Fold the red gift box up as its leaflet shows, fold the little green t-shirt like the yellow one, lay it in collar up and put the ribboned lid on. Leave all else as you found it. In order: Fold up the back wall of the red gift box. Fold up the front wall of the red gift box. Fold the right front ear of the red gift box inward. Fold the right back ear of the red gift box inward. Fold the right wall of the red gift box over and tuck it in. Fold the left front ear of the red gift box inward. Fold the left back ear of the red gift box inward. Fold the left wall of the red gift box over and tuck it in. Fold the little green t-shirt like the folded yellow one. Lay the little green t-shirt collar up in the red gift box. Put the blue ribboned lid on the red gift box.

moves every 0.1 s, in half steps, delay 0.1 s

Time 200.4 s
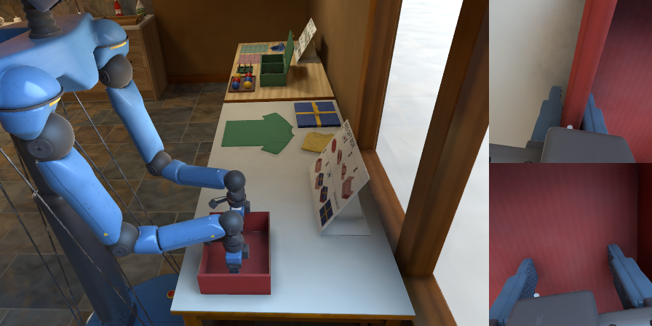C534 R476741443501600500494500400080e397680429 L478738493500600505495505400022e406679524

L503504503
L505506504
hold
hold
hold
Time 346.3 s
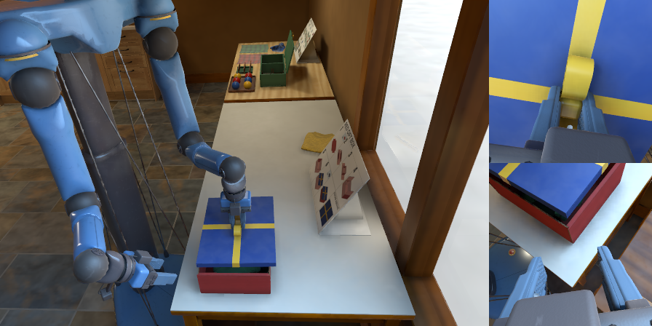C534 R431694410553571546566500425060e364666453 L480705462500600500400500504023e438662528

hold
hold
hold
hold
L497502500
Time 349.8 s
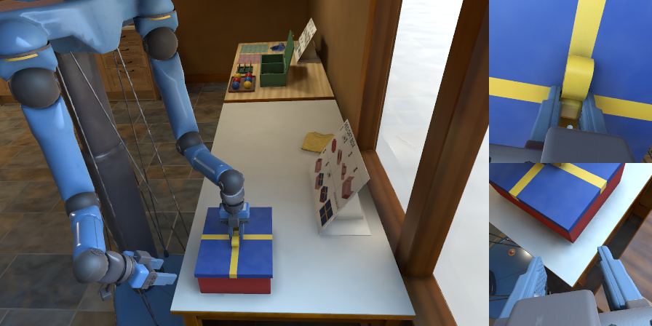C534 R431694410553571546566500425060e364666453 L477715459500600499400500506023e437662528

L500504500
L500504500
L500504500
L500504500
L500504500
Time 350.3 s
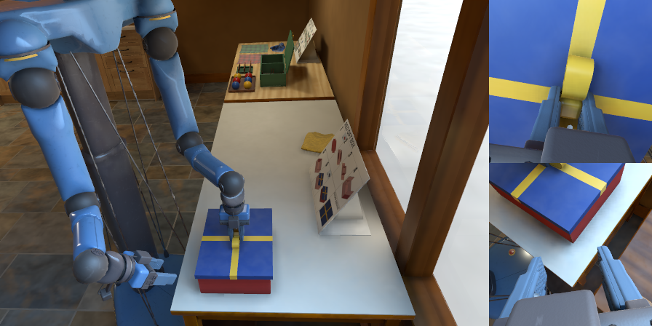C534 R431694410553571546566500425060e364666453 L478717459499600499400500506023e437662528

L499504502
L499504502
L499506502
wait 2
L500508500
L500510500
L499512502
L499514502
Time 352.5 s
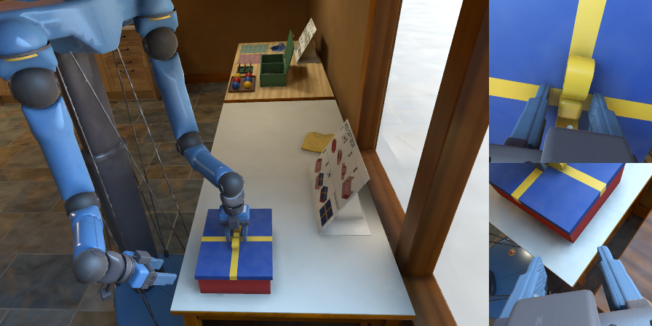C534 R431694410553571546566500425060e364666453 L477717459500600499400500506053e437662529

L500500500500500500505
L500496500
L500490500500500500503
L500482500
L500474500500500500503
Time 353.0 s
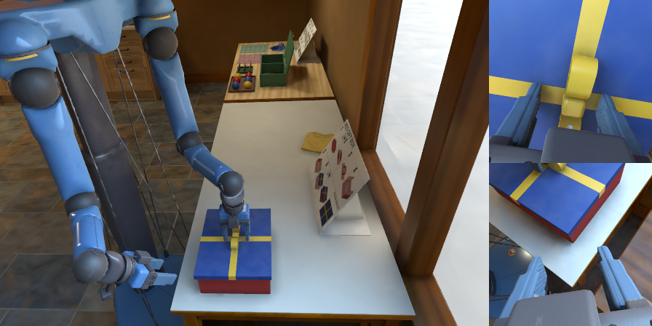C534 R431694410553571546566500425060e364666453 L477716459500600499400500506063e437662528

L500472500
L500470500500500500504
L500470500
L499472502
L499474510500500497500
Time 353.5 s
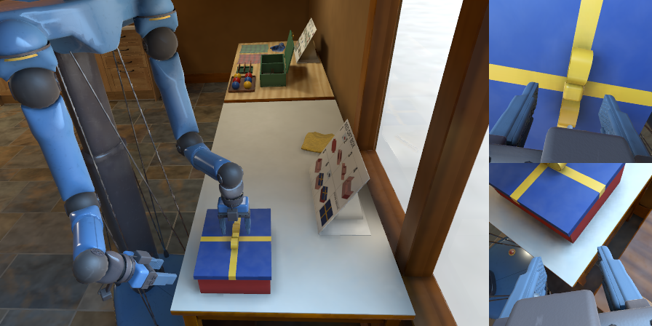C534 R431694410553571546566500425060e364666453 L477708459500600499400500506070e437662528

L500474518500500494505
L499474523501500493500
L497476526501500493500
L492484540501500493500
L491490555501500493500
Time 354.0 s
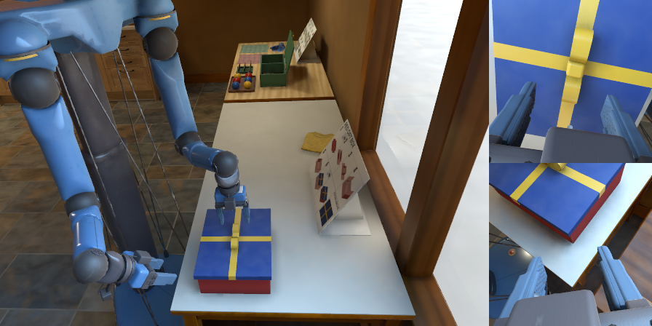C534 R431694410553571546566500425060e364666453 L477701465506600499400506506075e435663531

L490492562501502493500
L489494563501502493504
L489494563501502493500
L487492562500502494505
L488492561500502494500
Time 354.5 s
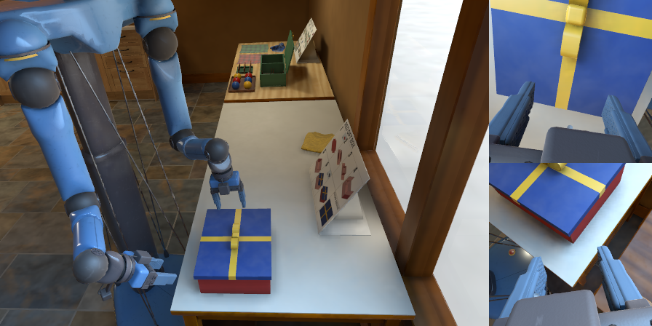C534 R431694410553571546566500425060e364666453 L474699482512599499401512508080e427667545

L490494559502502494500
L491496555501502496500
L489498551501502498500
L487500547501502498500
L488502545
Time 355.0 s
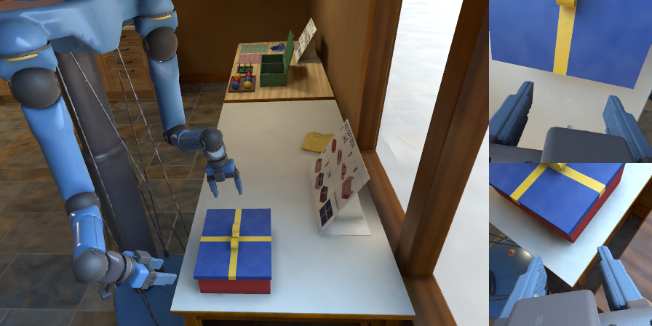C534 R431694410553571546566500425060e364666453 L471698498516599499402516510080e418667558

L490500546
L490500546
L488500545501502498500
L489500541
L494500526
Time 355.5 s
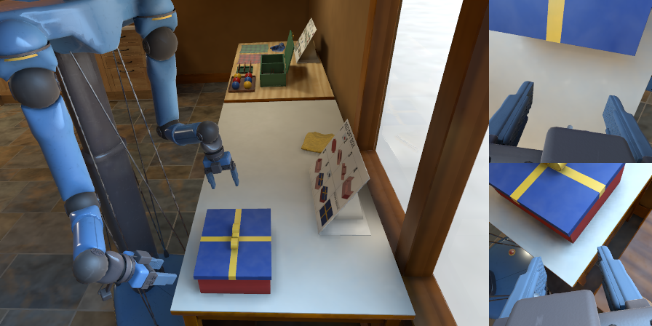C534 R431694410553571546566500425060e364666453 L468698510517599499402517511080e410665568

hold
hold
hold
hold
hold
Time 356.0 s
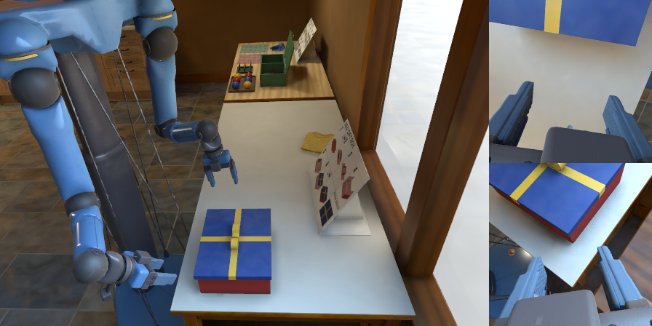C534 R431694410553571546566500425060e364666453 L467698512517599499402517511080e407665570

hold
hold
hold
hold
hold
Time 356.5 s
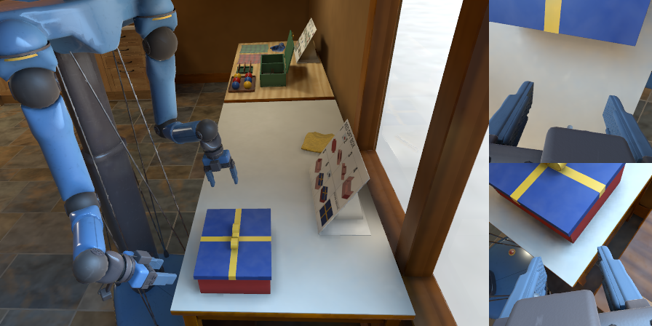C534 R431694410553571546566500425060e364666453 L467698512517599499402517511080e407665570

hold
hold
hold
hold
hold
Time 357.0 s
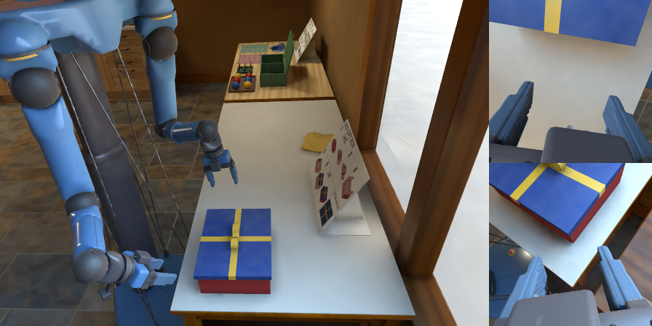C534 R431694410553571546566500425060e364666453 L467698512517599499402517511080e407665570

done
